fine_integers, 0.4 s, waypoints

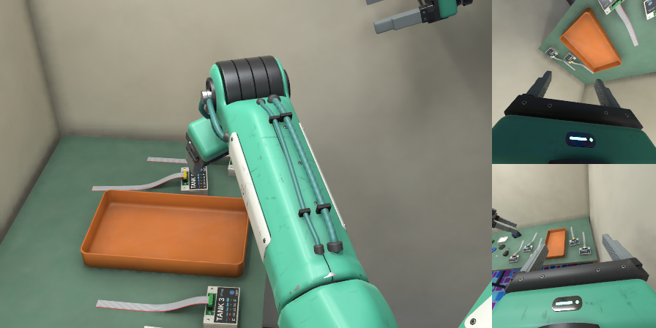R 646 -48 378, 63 70 -35, 74 -67 -2, 110. L 587 335 294, 52 -24 -82, 17 97 -17, 87. Camera 83 722 788, 59 -50 -63, -64 -77 1
64566,-4848,37781,-20626,-8991,-14244,11000,58712,33452,29409,1558,25551,-2904,8700

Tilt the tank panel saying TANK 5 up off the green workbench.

64562,-4852,37764,-20601,-8991,-14256,11000,65921,29493,29846,10081,24961,1782,8700
